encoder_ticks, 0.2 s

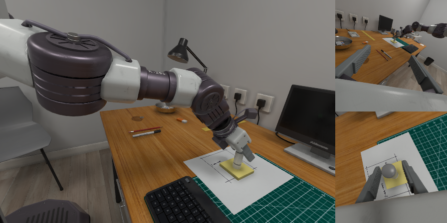R joints 64 42 -63 48 -37 -19 -99, 764 -442 67, 68 -8 -73, -12 -99 0, 54. L joints 2 79 -61 142 27 2 -139, 370 144 206, 65 -76 -7, -76 -65 5, 104. Torso joints 668. Camera 346 -697 348, 45 83 -34, 89 -46 4
2777,2523,1331,2596,1627,1829,921,54,2072,2950,1354,3667,2352,2070,470,104,668

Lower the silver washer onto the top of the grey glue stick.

2770,2555,1341,2665,1606,1801,951,54,2072,2951,1353,3668,2353,2071,469,104,668
